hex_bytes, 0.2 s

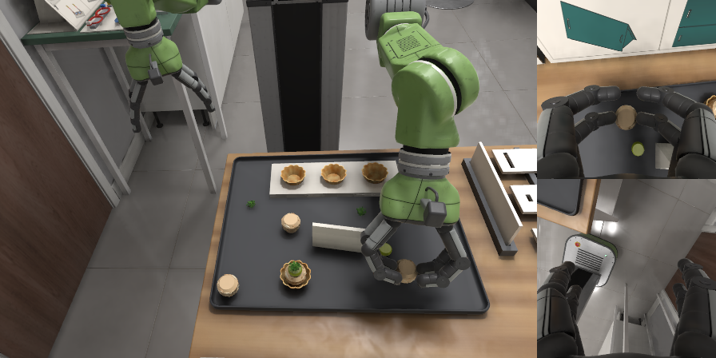R -234 427 592, 0 100 0, -95 0 -31, 126, tips 18 -74 147, 18 74 147, -18 74 147, -18 -74 147. L 144 475 233, -10 83 -55, -98 0 18, 17, tips 18 19 129, 18 -14 129, -18 -20 131, -18 20 130. Base. Camera 1413, -7 73 67, 100 10 0

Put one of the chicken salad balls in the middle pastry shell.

80080080080080080000080080080080080080080080080080080080078F8D26417DB7F4837DD3800800800800800800800800800800800800800800800
